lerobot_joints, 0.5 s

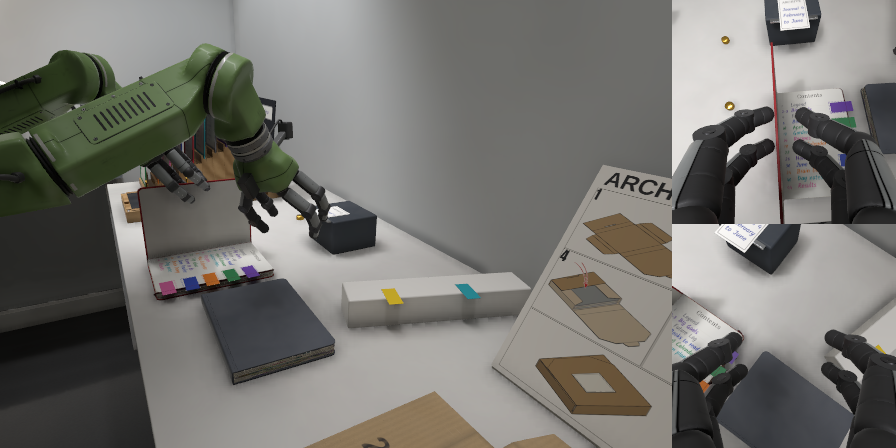R joints 7 -29 82 60 40 -100 94, 576 -219 139, 51 10 -86, 34 -94 9, 80, tips 18 -48 147, 18 48 147, -18 47 147, -18 -47 147. L joints -25 -39 80 74 23 -92 119, 525 14 152, 59 -19 -78, -36 -93 -5, 20, tips 18 18 147, 18 -18 146, -18 -17 146, -18 17 146. Torso joints 681. Base. Camera 170 -738 379, 65 67 -35, 72 -69 2
{"right_j1.pos": 7.0, "right_j2.pos": -28.9, "right_j3.pos": 82.0, "right_j4.pos": 60.0, "right_j5.pos": 39.9, "right_j6.pos": -100.0, "right_j7.pos": 93.9, "right_grip.pos": 63, "right_thumb_x.pos": 18.4, "right_thumb_y.pos": -48.0, "right_thumb_z.pos": 146.7, "right_index_x.pos": 18.4, "right_index_y.pos": 47.7, "right_index_z.pos": 146.8, "right_middle_x.pos": -18.4, "right_middle_y.pos": 47.3, "right_middle_z.pos": 146.6, "right_ring_x.pos": -18.4, "right_ring_y.pos": -47.4, "right_ring_z.pos": 146.7, "left_j1.pos": -24.5, "left_j2.pos": -38.8, "left_j3.pos": 80.0, "left_j4.pos": 73.7, "left_j5.pos": 22.9, "left_j6.pos": -91.5, "left_j7.pos": 119.1, "left_grip.pos": 16, "left_thumb_x.pos": 18.4, "left_thumb_y.pos": 18.1, "left_thumb_z.pos": 146.9, "left_index_x.pos": 18.4, "left_index_y.pos": -17.6, "left_index_z.pos": 146.4, "left_middle_x.pos": -18.4, "left_middle_y.pos": -17.2, "left_middle_z.pos": 146.2, "left_ring_x.pos": -18.4, "left_ring_y.pos": 17.3, "left_ring_z.pos": 146.3, "t1.pos": 681.5, "forward.pos": 0.0, "left.pos": 0.0, "turn_left.pos": 0.0}

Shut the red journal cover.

{"right_j1.pos": 19.2, "right_j2.pos": -20.0, "right_j3.pos": 81.9, "right_j4.pos": 51.1, "right_j5.pos": 58.5, "right_j6.pos": -112.1, "right_j7.pos": 71.7, "right_grip.pos": 64, "right_thumb_x.pos": 18.4, "right_thumb_y.pos": -48.3, "right_thumb_z.pos": 146.7, "right_index_x.pos": 18.4, "right_index_y.pos": 48.1, "right_index_z.pos": 146.8, "right_middle_x.pos": -18.4, "right_middle_y.pos": 48.5, "right_middle_z.pos": 146.6, "right_ring_x.pos": -18.4, "right_ring_y.pos": -47.6, "right_ring_z.pos": 146.7, "left_j1.pos": -33.1, "left_j2.pos": -35.7, "left_j3.pos": 73.7, "left_j4.pos": 73.7, "left_j5.pos": 17.6, "left_j6.pos": -83.0, "left_j7.pos": 99.1, "left_grip.pos": 31, "left_thumb_x.pos": 18.4, "left_thumb_y.pos": 27.7, "left_thumb_z.pos": 146.8, "left_index_x.pos": 18.4, "left_index_y.pos": -27.5, "left_index_z.pos": 146.4, "left_middle_x.pos": -18.4, "left_middle_y.pos": -28.0, "left_middle_z.pos": 146.2, "left_ring_x.pos": -18.4, "left_ring_y.pos": 28.2, "left_ring_z.pos": 146.3, "t1.pos": 681.5, "forward.pos": -0.1, "left.pos": -0.1, "turn_left.pos": 0.0}
